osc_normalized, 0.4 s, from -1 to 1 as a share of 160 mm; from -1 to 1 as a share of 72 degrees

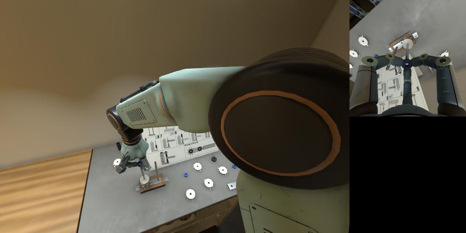R 378 227 1047, -1 0 -100, 87 50 -1, 16, tips 0 -18 131, 14 7 132, -13 7 131. Base. Camera 54 184 1534, 74 -24 -63, -30 -95 0

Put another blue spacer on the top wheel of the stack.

[-0.002, -0.004, -0.135, 0.000, 0.000, 0.000, 0.98, 0.000, 0.000, 0.000, 0.000, 0.000, 0.000, 0.000, 0.000, 0.000, 0.000, 0.000, 0.000]
